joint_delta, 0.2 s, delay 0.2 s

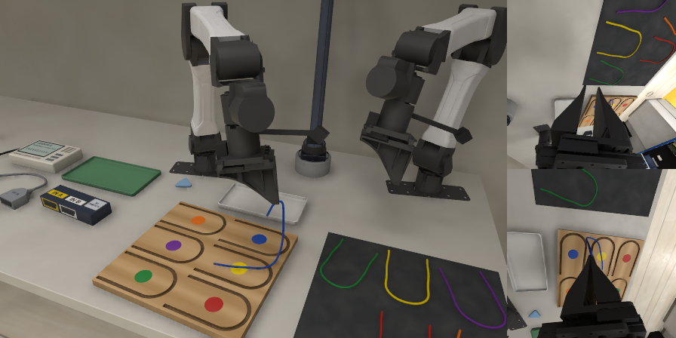R joints 28 13 87 67 87 113, 390 -65 149, 17 16 -97, 98 9 19, 1. L joints 42 -18 116 63 91 -58, 272 166 146, 26 -20 -94, 95 -14 29, 20. Camera 944 -10 522, -86 -15 -49, -17 99 0

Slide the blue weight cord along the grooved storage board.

R530446712379494512499 L549555478470502539500
